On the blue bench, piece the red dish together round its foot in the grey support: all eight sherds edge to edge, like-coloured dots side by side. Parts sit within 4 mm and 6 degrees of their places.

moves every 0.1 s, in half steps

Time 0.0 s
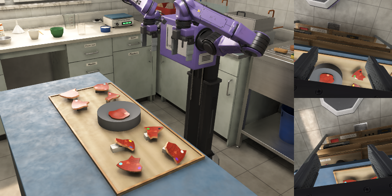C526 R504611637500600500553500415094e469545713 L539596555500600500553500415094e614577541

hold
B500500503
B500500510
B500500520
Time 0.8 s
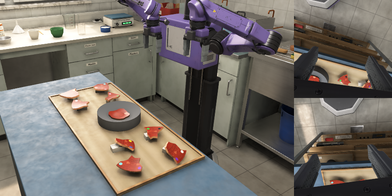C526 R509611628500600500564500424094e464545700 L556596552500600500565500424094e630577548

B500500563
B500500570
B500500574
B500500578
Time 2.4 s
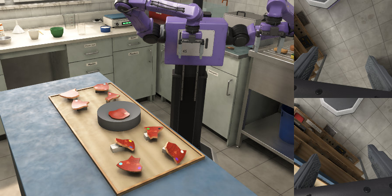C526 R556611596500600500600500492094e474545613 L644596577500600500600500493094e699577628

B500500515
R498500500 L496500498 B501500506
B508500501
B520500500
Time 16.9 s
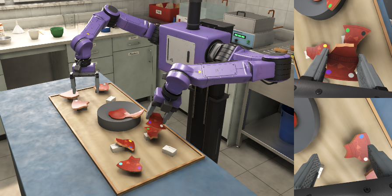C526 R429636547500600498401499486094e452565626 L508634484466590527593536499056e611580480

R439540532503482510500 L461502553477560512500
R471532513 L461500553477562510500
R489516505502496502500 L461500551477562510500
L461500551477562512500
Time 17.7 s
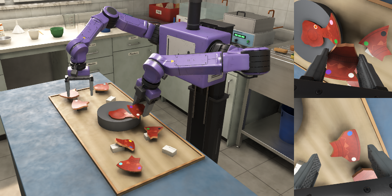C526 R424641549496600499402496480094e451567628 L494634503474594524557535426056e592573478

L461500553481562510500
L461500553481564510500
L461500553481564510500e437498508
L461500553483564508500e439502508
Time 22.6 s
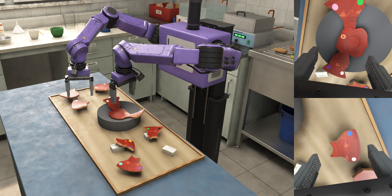C526 R424641549497600499402496480094e451567628 L477634527494599514431506428094e557573487

L588498402495440487500
L588500400495440487500
L588502400493440487500e595492475
L588504400493440487500e592502479
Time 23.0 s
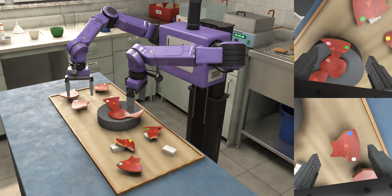C526 R424641549497600499402496480094e451567628 L492634509496600509463507407094e574570481

L585514406493442489500
L579524413493446491500
L558534435495458493500
L536538459496470496500
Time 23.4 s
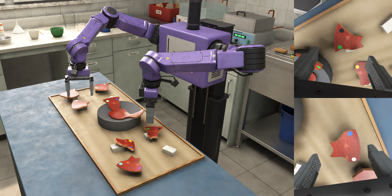C526 R424641549496600499402496480094e451567628 L506637494499600505496505400094e589572479

L516530481498484496500
L505516494498492498500
hold
hold
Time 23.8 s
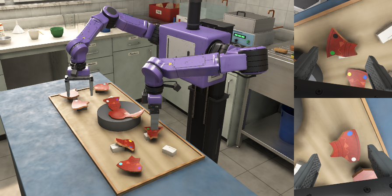C526 R423641549496600499402496480094e451567628 L508641492500600504503504400094e590573478

hold
L498522500
L492544501
L492558501500502500500e482524494
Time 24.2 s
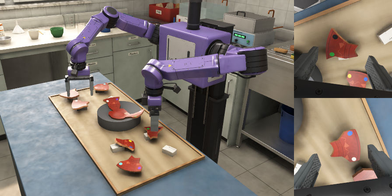C526 R424641549496600499402496480094e451567628 L508645492500600503503503400094e589574478

L492554501500502500500e482524494
L496546502e488522495
L498536502
L500524500
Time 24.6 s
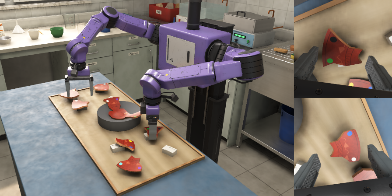C526 R424641549496600499402496480094e451567628 L506654492501600504503504400094e586577477

L500514500
L500508500
L500504500500500500482
hold
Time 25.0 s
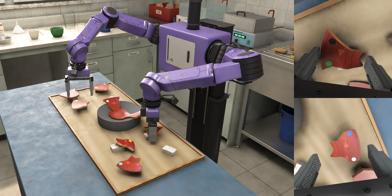C526 R424641549496600499402496480094e451567628 L506656492500600504503504400083e586578477

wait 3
L500500500500500500504
L500496500
L500480500500508500500
L500460500498518500500
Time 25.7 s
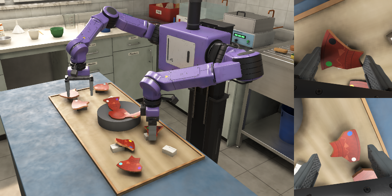C526 R424641549496600499402496480094e451567628 L506654492501600503500503400083e586578477

L498448502496546500500
L496444504494570497500e494490503
L491446505494590495500e488494503
L487448507492598495500e486494503
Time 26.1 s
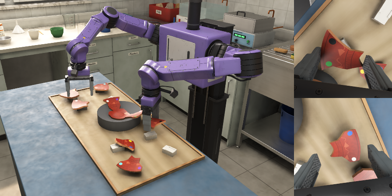C526 R424641549496600499402496480094e451567628 L506645492502600500464501407083e586576478

L481452510495600493500e476492504
L477456514495600493500e469492505
L470462519495600491500e457494508
L464470523495600489500e449498509
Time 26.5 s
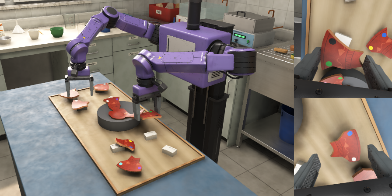C526 R424641549496600499402496480094e451567628 L501636495505600493412501453083e580574478

L460480524497600488500e443502511
L457488526497600486500e443508511
L455494528497600486500e443512513
L455498528497600486500e440516514
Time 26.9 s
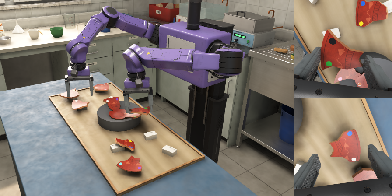C526 R424641549496600499402496480094e451567628 L493634500508599487401510514083e570575481

L455500528500600484500e442518517
L455502528500598482500e442522519
L457506526500596480500e446526519
L462512524500590480500
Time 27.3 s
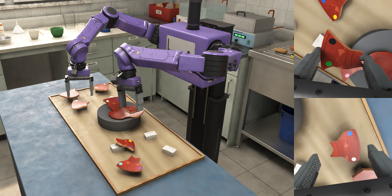C526 R424641549496600499402496480094e451567628 L485635505511598482429520568083e559579484

L472516517502572484500
L483518510501552488500
L492514503501528494500
L498508502500512498500
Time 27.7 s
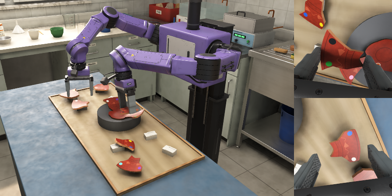C526 R424641549496600499402496480094e451567628 L482638506512597479454524586083e553583486

hold
hold
hold
R497522510 L498516500500502500500
R494544520 L496534500
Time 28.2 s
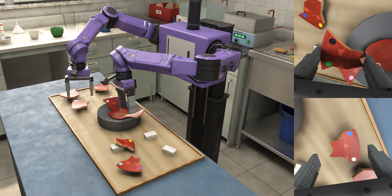C526 R423642550496600499402496480094e451567628 L482638506511597479455524586083e553583486

R492560523502500500500 L496548500500502500500e496536498
R490558519 L496546502
R495548514 L500538502
R497536508 L502526502
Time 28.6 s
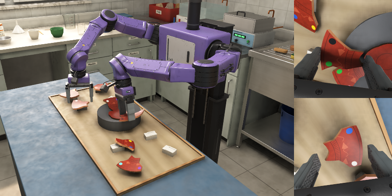C526 R422652553496600500402496480094e449571629 L481647506511597479456524586083e552589486

R500524504 L502514504
R500516500
R500508500 L499502506
R500504500500500500483 L501502506
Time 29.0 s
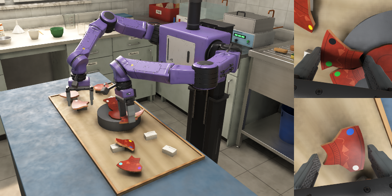C526 R422656554496600500402496480094e448573629 L481649507511597479456524586083e552590486

L501502506
L502500504
L500500504
L500500502500500500510
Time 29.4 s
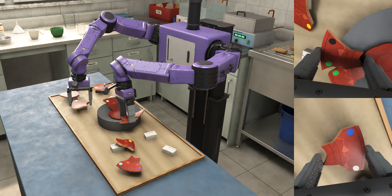C526 R422656554496600500402496480083e448573629 L481649508511597479456524586083e552590486

R500498500500500500493 L500500500500500500507
R500496500500500502504
R502488500
R502478500 L500498502
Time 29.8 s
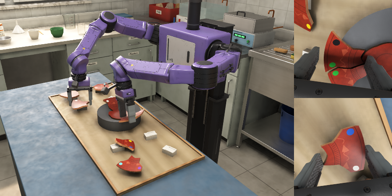C526 R422655554496600500402496480083e448573629 L481649508511597479456524586090e552590486

R500464500 L497498506
R500456500 L495498512
R500456500 L495500514
R502462500 L495500512
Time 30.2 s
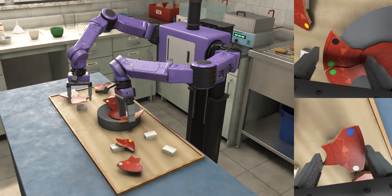C526 R422648554495600500402495480083e449570630 L480649510511597479456524586090e551589487

R500472500 L495500510
R500482500 L495500508
hold
hold
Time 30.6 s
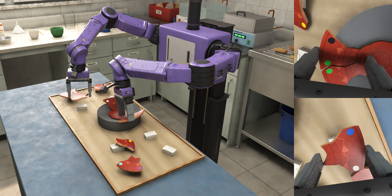C526 R422645554496600500402496480083e450568631 L480649511511597479456524586090e550589488

hold
hold
R502492498500502500500 L502480496500496502500
R504484498500504500500 L503460494499486506500
R506472497500508502500 L505448488496462516500e521468490
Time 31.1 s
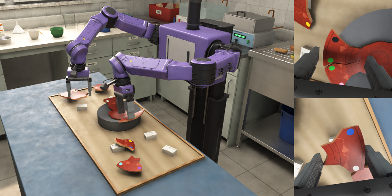C526 R422643553496600500402496481083e450567631 L480645510510597479451523584090e550587487

R513466493502512504500 L508452483496438524504e529468487
R534456479503524508500 L508458475495418532500e538466483
R558454461503534512500 L509466469497412534500e544468482
R584464446503542514500 L512472463499408534500e548472480
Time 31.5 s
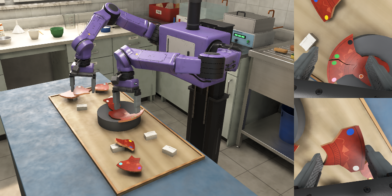C526 R427637550491600502401491494083e453563628 L481638507502598479417514555094e557581485

R597482435500546516500 L514478459503408534500e550478481
R601496433500546518500 L514484457505408535500e552484481
R594506439498544518500 L512488455507408535500e552488483
R573516453497536514500 L512492455509408535500e554492483
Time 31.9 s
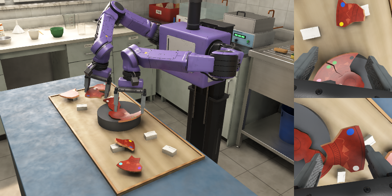C526 R446635537480598507405479525083e460559616 L483634498491598480401490493094e566578481

R547524470497524508500 L514494455511408533500e552496485
R521520486498514504500 L514498457513410533500e554500485
L512500457515410534500e553502487
R500502500 L512504457517410534500e551504489
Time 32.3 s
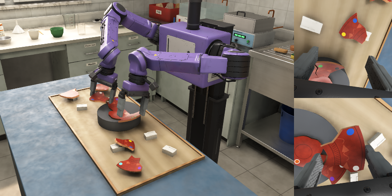C526 R451638535478597507409477533083e462560611 L486634490482596480425473439094e576577478

L514506455519410534500e549508491
L514510455523410534500e551512491
L514514457525412535500e549514493
L512520461527412533500e543516494
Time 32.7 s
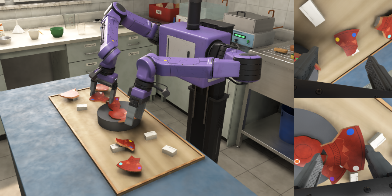C526 R451638535479597507409477533083e462560611 L488636482472594481476474406094e585579477

L511526467529414533500e539520496
L506532474531416531500e537522495
L504536480529422531500
L503534488524438524500
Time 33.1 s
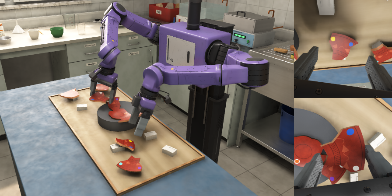C526 R451638535479597507408477533083e462560611 L489641477464592481524490404094e592583476

L501528494518456518500
L500516498511476509500
hold
hold
